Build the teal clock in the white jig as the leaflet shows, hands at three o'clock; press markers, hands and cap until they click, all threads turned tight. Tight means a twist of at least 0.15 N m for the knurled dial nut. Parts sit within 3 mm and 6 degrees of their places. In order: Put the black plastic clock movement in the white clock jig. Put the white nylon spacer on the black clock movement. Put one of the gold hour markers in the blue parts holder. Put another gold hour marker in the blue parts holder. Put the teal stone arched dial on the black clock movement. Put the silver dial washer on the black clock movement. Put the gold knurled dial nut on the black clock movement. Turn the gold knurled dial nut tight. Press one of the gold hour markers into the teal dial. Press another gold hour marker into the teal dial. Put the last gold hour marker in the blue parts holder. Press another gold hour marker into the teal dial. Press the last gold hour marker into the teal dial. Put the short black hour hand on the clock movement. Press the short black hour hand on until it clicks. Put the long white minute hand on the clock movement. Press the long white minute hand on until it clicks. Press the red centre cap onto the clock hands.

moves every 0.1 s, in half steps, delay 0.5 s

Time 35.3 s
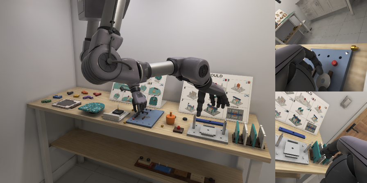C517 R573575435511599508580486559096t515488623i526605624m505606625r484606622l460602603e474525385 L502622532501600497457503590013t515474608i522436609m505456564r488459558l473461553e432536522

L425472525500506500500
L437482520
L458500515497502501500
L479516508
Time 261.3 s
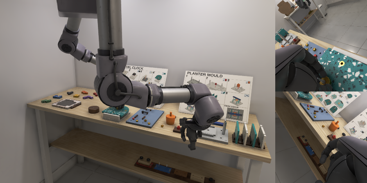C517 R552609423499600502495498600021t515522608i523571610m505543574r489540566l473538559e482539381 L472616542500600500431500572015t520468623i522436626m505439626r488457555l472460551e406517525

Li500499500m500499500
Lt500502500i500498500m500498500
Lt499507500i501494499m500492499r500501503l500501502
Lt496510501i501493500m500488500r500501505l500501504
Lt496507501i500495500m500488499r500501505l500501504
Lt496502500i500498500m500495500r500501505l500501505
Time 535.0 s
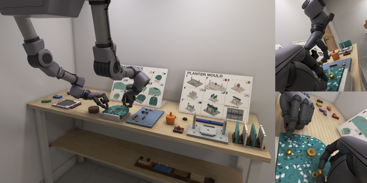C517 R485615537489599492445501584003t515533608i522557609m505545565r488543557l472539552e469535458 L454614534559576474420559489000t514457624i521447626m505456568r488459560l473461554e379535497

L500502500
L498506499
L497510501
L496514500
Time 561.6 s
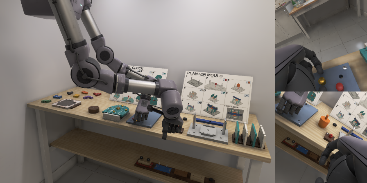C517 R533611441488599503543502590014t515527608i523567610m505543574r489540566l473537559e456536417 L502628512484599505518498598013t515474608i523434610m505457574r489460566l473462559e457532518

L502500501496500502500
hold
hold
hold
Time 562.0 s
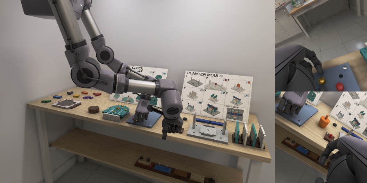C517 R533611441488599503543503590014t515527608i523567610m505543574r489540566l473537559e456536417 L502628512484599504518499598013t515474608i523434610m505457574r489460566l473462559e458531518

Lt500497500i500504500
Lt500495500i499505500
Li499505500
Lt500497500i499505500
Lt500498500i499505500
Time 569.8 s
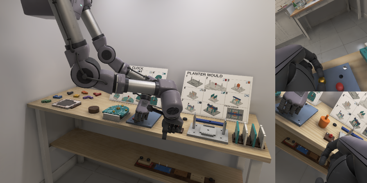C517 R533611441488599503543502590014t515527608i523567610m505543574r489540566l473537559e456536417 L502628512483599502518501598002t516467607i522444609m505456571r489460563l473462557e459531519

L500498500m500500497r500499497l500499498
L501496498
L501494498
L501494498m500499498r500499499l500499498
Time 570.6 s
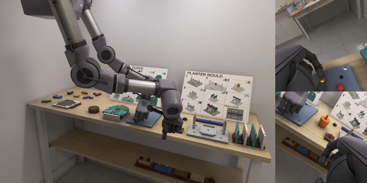C517 R533611441488599503543502590014t515527608i523567610m505543574r489540566l473537559e456536417 L502627512483599502518501598002t515467608i522444609m505456565r488459557l473461553e458531518

L500488500
L497484501
L500478500
L500462500
L500446500
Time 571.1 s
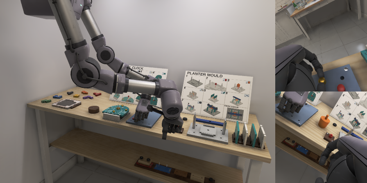C517 R533611441488599503543502590014t515527608i523567610m505543574r489540566l473537559e456536417 L502627512483599502518501598003t515467608i522444609m505455563r488458556l472460551e458531518

L498432499
L500426500
L500436500
L500452500
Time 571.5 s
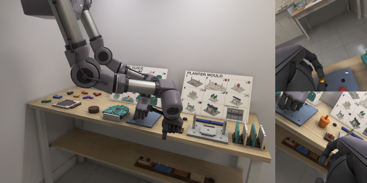C517 R533611441488599503543502590014t515527608i523567610m505543574r489540566l473537559e456536417 L502622512483599502518501598003t515467608i522444609m505455563r488458556l472460551e452533517

L500474500
hold
L500500500
hold
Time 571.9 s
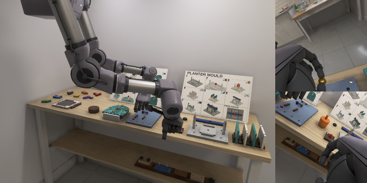C517 R533611441488599503543502590014t515527608i523567610m505543574r489540566l473537559e456536417 L502608512484599502518501598003t515467608i522444609m505455563r488458556l472460551e445536516

hold
Rt500497504i500504506
Rt499487512i501515514
Rt499473515i502529515
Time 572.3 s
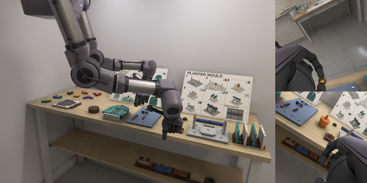C517 R533611441488599503543502590014t515527608i523567610m505543574r489540566l473537559e456536417 L502603512483599502518501598003t515467608i522444609m505455563r488458556l472460551e444536516

Rt500467510i503529508
Ri502522501
Rt501487500
Rt500494499
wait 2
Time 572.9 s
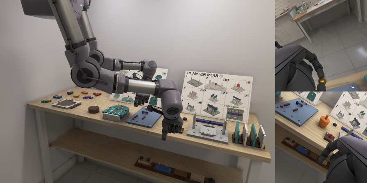C517 R533611441488599503543502590044t514508623i524590626m505543574r489540566l473537559e456536417 L502603512483599502518501598003t515467608i522444609m505455563r488458556l472460551e444536516

hold
B500500501
Li500507496r500499499l500499500 B499501508
B497503521
B494505536
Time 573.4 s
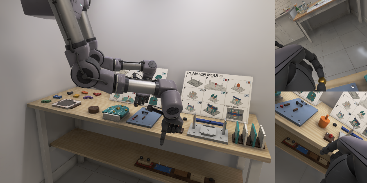C517 R533611441488599503543502590072t515487623i526605625m505543574r489540566l473537559e456536417 L502603512483599502518501598003t515467608i522444609m505455563r488458556l472460551e444536516

B492507549
B490508560
B489509568
B488509572
B488509573
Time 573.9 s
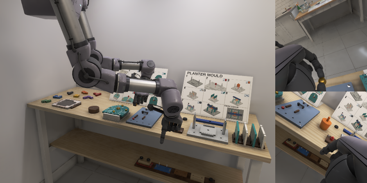C517 R533610449488599502538502593072t515487623i526605625m505543574r489540566l473537559e457536420 L498603518483599501513501599003t515467608i522444609m505455563r488457555l472460551e440536518

B489509571
B490508565
B491507556
B492506546
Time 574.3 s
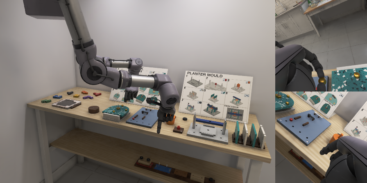C517 R528611475488599500519503598072t515487623i526605625m505543574r489540566l473537559e459536431 L480603535483599498493501600003t515467608i522444609m505455563r488457555l472460551e423536524

B495505533
B497502518
hold
hold
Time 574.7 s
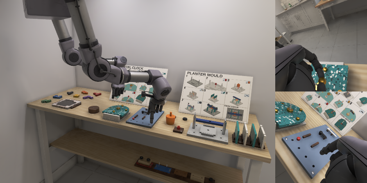C517 R519611498488599497499503600072t515487623i526605625m505543574r489540566l473537559e460536442 L460603548484599494474501596003t515467608i522444609m505455563r488457555l472460551e406536527

hold
hold
hold
R497500501t500502501i499495501 L507510497500494500500
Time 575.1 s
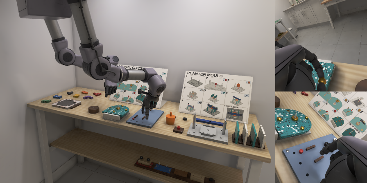C517 R514611506489599496493503600072t515487623i526605625m505543574r489540566l473537559e459536446 L452603552485599493467501594003t515467608i522444609m505455563r488457555l472460551e400536526

R496500502502500501500t500505501i499492501 L513520494498486499500
R493500503503500502500t500508502i499489501 L521530489498476499500
R492500502503500502500t500511501i499490500 L524538487497472501500
R491500504506500501500t500512501i499490500 L524538484497472501500
R491500504506498501500t500509500i499490500 L522536487498474499500
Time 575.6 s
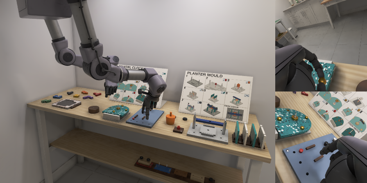C517 R514611506488599497493503600072t515487623i526605625m505543574r489540566l473537559e459536446 L453603552484599494467501594003t515467608i522444609m505455563r488457555l472460551e400536526

R489500503505498503500i499489500 L515532490499482497500
R488500504505500503500t500502498i499489500 L510528495499490497500
R489500507508500502500t500504499i499489500 L505518499
R486500508508500502500t500508500i499489500
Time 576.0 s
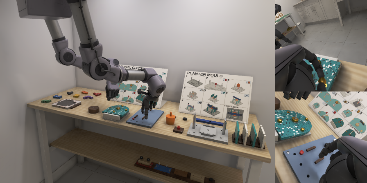C517 R513611506487599499493500600056t515496625i525592626m505543574r489540566l473537559e458536445 L457610549485598489451502587003t515467608i522444609m505455563r488457555l472460551e401536527

R485500505507500504500t500510500i499489500
R483502506509498505500t500511500i499489500 Lt502494498
R483502506510498503500t500510500i500494500
R481500508510500503500t500510500i500494500
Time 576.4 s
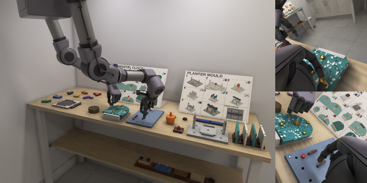C517 R510611508485599504492495600040t515505624i523577626m505543574r489540566l473537559e457536444 L460617547487598486441504581003t515467608i522444609m505455563r488457555l472460551e402535528

R480500509510500503500t500510500i500496500
R483502509510498503500t500511500
R481502508509498505500t500505500i500498499
R481500508510500506500t500505499i499493498l500500499
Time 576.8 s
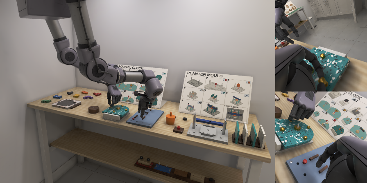C517 R506611509483598510491488599021t515517624i522564626m505543574r489540566l473537559e456537443 L460617547488598486441504581003t515467608i522444609m505455563r488457555l472460551e402535528

R481500508511500504500t500501500i500499500l500501500
R483500506510498503500t500504500i500501501
R481502508509498505500t500505499i500498499
R481502508509500505500t501512497i499490496m500500497r500500498l500500498
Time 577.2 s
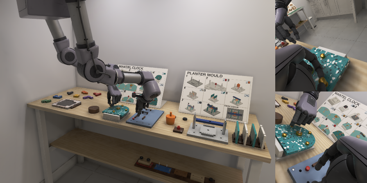C517 R503611511480597516491482598009t515528625i522560626m505543574r489540566l473537559e454537442 L460617547488598486441504581003t516467608i522444609m505455563r488457555l472460551e402535528

R481500508510500503500t500501500i500502500m500500501r500500501l500499500
R481500508510498503500r500500501
R481500508511498504500
R483500509511500504500
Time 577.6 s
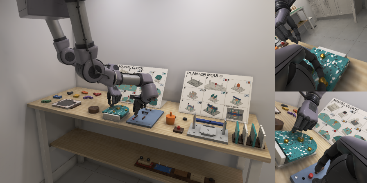C517 R499611513477595523491475596005t515531624i521558626m505543574r489540566l473538559e453537441 L460617547488598486441504581003t516467608i522444609m505455563r488457555l472460551e402535528

R481502508509500505500
R481502508509498505500
R481502508510498503500
R484500507510500503500
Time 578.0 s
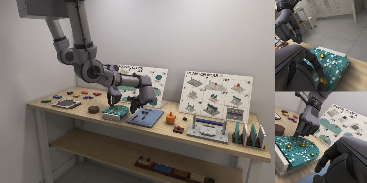C517 R494611515474592529491468594001t515535624i521559625m505543574r489540566l473537559e452537440 L460617547488598486441504581003t516467608i522444609m505455563r488457555l472460551e402535528

R481500508509500505500
R481502508510498503500
R481502508510498503500
R483500509510500503500
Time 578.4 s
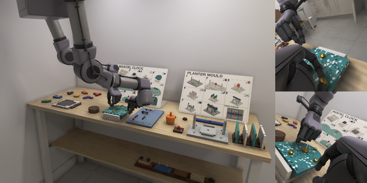C517 R490611517471589535491461592003t515534624i522560625m505543575r489540566l473537559e452538439 L460617547488598486441504581003t516467608i522444609m505455563r488457555l472460551e402535528

R483500509509500505500
R483502509509498505500t500501500i500499500
R484502507510498503500t500505500i500496500
R487500506508500502500
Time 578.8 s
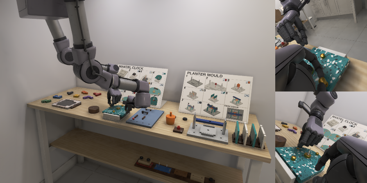C517 R486611519468585541492454589003t515534624i522560625m505543575r489540566l473537559e452538439 L460617547488598486441504581003t516467608i522444609m505455563r488457555l472460551e402535528

R486500503507500504500i500495500
R488500504505500503500t500504500i500495500
R491502504505498503500t500504500i500495500
R490502505505498503500t500504500i500495500
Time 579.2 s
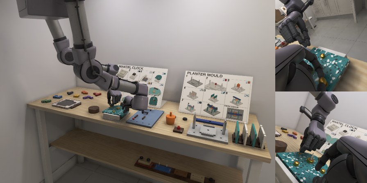C517 R482611521465582546493448585003t515534624i522559625m505543575r489540566l473537559e452537440 L460617547488598486441504581003t516467608i522444609m505455563r488457555l472460551e402535528

R492502505504500500500t500502499i500497499
R492506502504500500500t501508497i499490496m500500498r500500498l500501499
R493508500t501510497i499489496m500500497r500500497l500500497
R497508501502500501500t501505499i500495499m500500497r500500497
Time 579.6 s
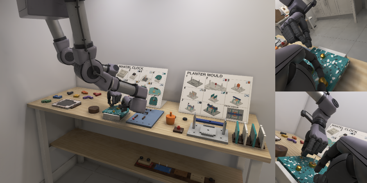C517 R480611522463579550494444583000t515539624i521554626m505543575r489540566l473537559e453537440 L460617547488598486441504581003t516467608i522444609m505455563r488457555l472460551e402535528

R499508502t501504499m500500497r500500497l500500498
R500508500m500500497r500500497l500501498
Rt501505499m500500497r500501498
Rm500501498
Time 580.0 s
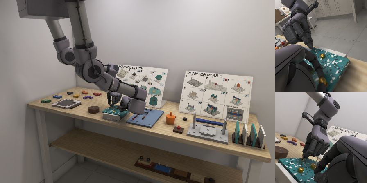C517 R478612523462576552494441581000t515541624i521550625m505543574r489540565l473538559e454537441 L460617547488598486441504581003t516467608i522444609m505455563r488457555l472460551e402535528

Rt501504499
Ri500497499m500500501
Rr500500501l500500501
hold
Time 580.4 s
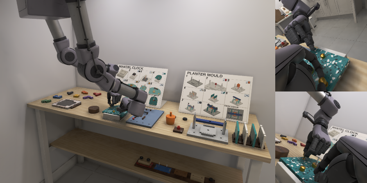C517 R478614523462576553494441581000t514541624i521550626m505543570r489540561l473538556e455537442 L460617547488598486441504581003t516467608i522444609m505455563r488457555l472460551e402535528

Ri500496498 L501500498
Rt501504498
L501500498
Rm500500499r500500499l500500499
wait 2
R501506498
R500510496
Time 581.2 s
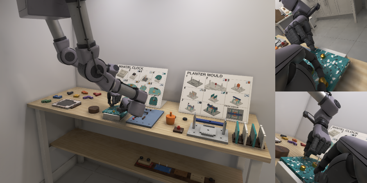C517 R477614523462576553494441581000t514541624i521551625m505543569r489541562l473538556e455537442 L460617547488598486441504581003t516467608i522444609m505455563r488457555l472460551e402535527

R500512496
R500512496i500496499
R500514496
R499516495
Rt501508497i499486494
Rt501515492i498476488m500501498r500501499l500501499
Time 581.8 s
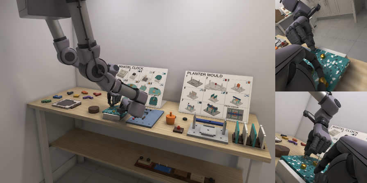C517 R477615522462576553494441581000t514542624i521551625m505543569r489541561l473538555e457537442 L460617547488598486441504581003t516467608i522444609m505455563r488457555l472460551e402535527

Rt502517491i498473486m500500497r500501497l500501498
Rt502513493i498478489m500500497
Rt501503498i499488495m500500497r500501497l500501498
Rt501494501i500497499m500500497r500501497l500501498
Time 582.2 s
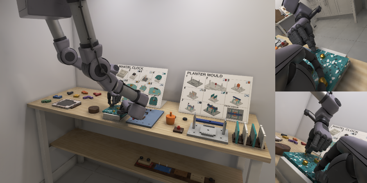C517 R478617521462576553494441580000t515547622i521554627m505543569r489541561l473538555e459536443 L461617547488598486441504581003t516467608i522444609m505455563r488457555l472460551e402535527

R501498503t500493501i500498500m500501498r500501498
R500492504i500498500m500500501r500500501l500499500
R500488504m500500503r500499503l500499502
R501488505t501506497i499489495m500500504r500499503
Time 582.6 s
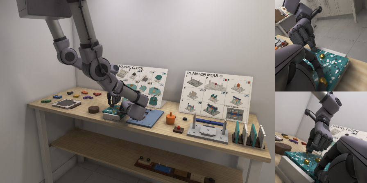C517 R477617521462576553494441580000t513549620i521551626m505544566r488542558l472539553e459536443 L460617547488598486441504581003t516467608i522444609m505455563r488457555l472460551e402535527

R495488509t501509497m500501500r500500501l500500501
R488492512t502510496i499489495m500501498r500501498l500501498
R484498511t501501500i500499500
R485504510t501487502i501506502m500499509r500498508l501498507
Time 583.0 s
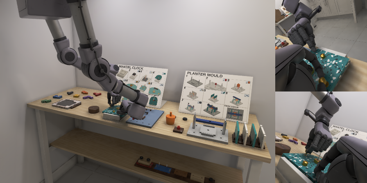C517 R477616522462576553494441581000t513543621i521552626m505544564r488543557l472539552e457537442 L460617547488598486441504581003t516467608i522444609m505455563r488457555l472460551e402535527

R489508503t501490502
R497512498
R499516495t500496501i500501501l500500502
R499518495t500494502i500499500
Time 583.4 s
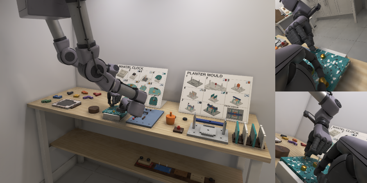C517 R475614524462576553494441581000t512544620i521549625m505545564r488543557l472540552e454537443 L460617547488598486441504581003t516467608i522444609m505455563r488457555l472460551e402535527

R497514498
Rt499490503i499493498
Rt500498501i499485494m500500498r500500498l500500498
Rt500507497i498477488m500500497r500500497l500500497
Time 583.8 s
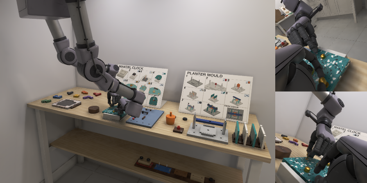C517 R474616524462576553494441580000t514540620i521555627m505544574r489540566l473537560e455536444 L461617547488598486441504581003t516467608i522444609m505455563r488457555l472460551e402535527

Rt501509496i498476487m500500497r500500497
Rt500504498i498482490m500500497r500500497l500500497
R497506501t500495502i499492497m500500497r500500497
Rt502504499i499483491m500500497l500500498
R498508499t502508498i498478488m500500497r500500497l500500498 L499502502
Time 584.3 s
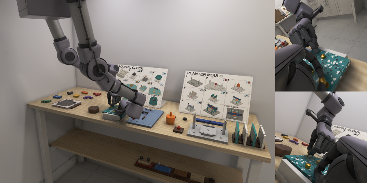C517 R475617524462576553494441580000t516543619i521550625m505544573r489540565l473537559e456536444 L461617547488598486441504581003t516467608i522444609m505455563r488457555l472460551e402535527

R498512496t502509498m500500497l500501498 L497504501
Rt502506499i498480489m500500497r500501497l500501498 L497506501501500498500
Rt502501502i499485493m500500497 L497506501
Rt501496503i499489495r500501499l500501499
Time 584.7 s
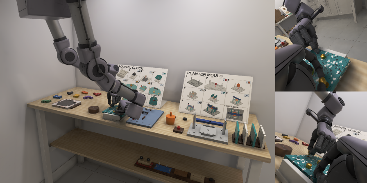C517 R474617524462576553494441580000t515543618i521549625m505544569r489540561l473537555e456536444 L461617547488598486441504581003t516467608i522444609m505455563r488457555l472460551e402535527

Rt501491505i500494498m500500501r500501501l500501501
R496510500t501492505i499492497m500500503r500500503l500500502 Lt502494498i500505497
Rm500500504 Lt502496499i500503498r500500501
Rt500493504i499488496r500499502l500500502 Lt502497500i500503499m500500501r500501502l500501501
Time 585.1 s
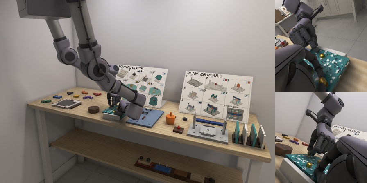C517 R474617523462576553494441580000t514545618i521549625m505544565r488541558l473538553e457536444 L460618547489598487441504581003t516468608i522444609m505455563r488457555l472460551e402535528

Rt500495503i499487495l500500501 Lm500500502r500501503l500501502
Rt500496502i499486494 Lt501497499m500501503
Rt501498502i499485494 L498502499502500497500l500501502
Rt501499501i499484493m500500499r500500499l500500499 L498504499503500495500
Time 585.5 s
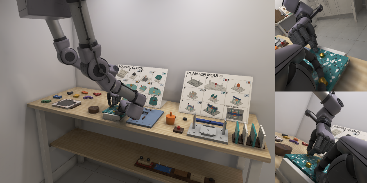C517 R475617523462576553494441580000t516546619i521552626m505544567r488541560l473539554e457536444 L460618547489598487441504581003t516468608i522444609m505455563r488457556l472460551e402535528

Rt501501501i499484493
Rt501497502i499487495m500500497r500501497l500501498 Lt500496499i500503498
Rt500490504i500496499m500500497l500501498 L497504501t500495499i499504498l500500499
Rt500489503m500500498r500501499 Lt501494498i500505497m500499498r500500499l500499499
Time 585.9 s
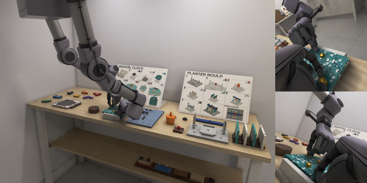C517 R475617523462576553494441580000t515546619i521551626m505544568r489541561l473539555e457536444 L460618547489599487441504581003t517468608i522444610m505456566r488458558l472461553e402535527

Ri500496499m500500501r500500501l500499500 Lr500499498l500499498
Rt500497500i499486494m500500502l500499501 Lt501493498i499506497m500499498
Rm500501499r500500499l500500499 L498500499m500500498
Rt500505497i498479489l500501499 Lr500500499
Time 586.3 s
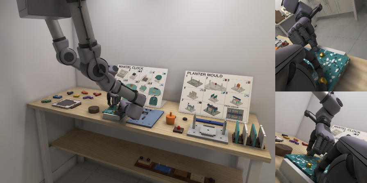C517 R475617523462576553494441580000t515546619i521551626m505544566r488542558l472539553e457536444 L460619547491599488442504581003t516468608i522444609m505456566r488458558l473461554e401536527

R498500499500500500500t500502500i498481491 Lm500500499l500499499
R500500500t500497502i499486494
Rt501493504i499493498m500499502r500500501l500499501
Rt502495504m500499503r500499502l500499502
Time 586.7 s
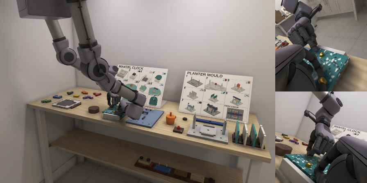C517 R475617523462576553494441580000t515545618i521551626m505544566r488542559l473539553e457536444 L460619547491599488442504581003t516467608i522444609m505455564r488457557l472460552e401536527

Rt501497503i499492497m500499503r500499503
Rt501498502i499489496
Rt501499501i499488495r500500501
Rt500495502i499492497m500501498r500501498l500501498 L499502502
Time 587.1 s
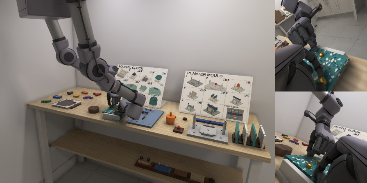C517 R475617524462576553494440580000t514544619i521550625m505544565r488542558l473539553e457536444 L460619547491599488442504581003t515467608i522444609m505455563r488457556l472459551e401536527

Rt500491503i500497499l500501499
Rt500490503i500498499m500500499r500500499
Rm500499501r500500501l500499501
Rt500499500i499487495m500499502l500499502
Rt501504498i499482492m500500501l500500501
Rt501505497i499482491m500500499r500500499l500500499 Lt502488495i499511494m500500501r500500501l500501501
